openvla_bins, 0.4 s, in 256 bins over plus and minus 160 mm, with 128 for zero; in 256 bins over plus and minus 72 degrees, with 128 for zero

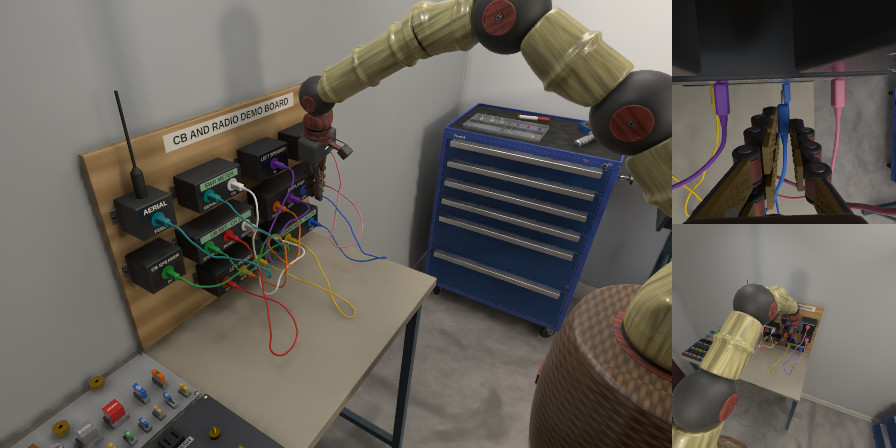R -49 -89 1143, -4 67 74, 55 -61 57, 10. Camera 743, 1 -86 -52

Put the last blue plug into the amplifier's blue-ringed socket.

129 128 129 128 128 128 0
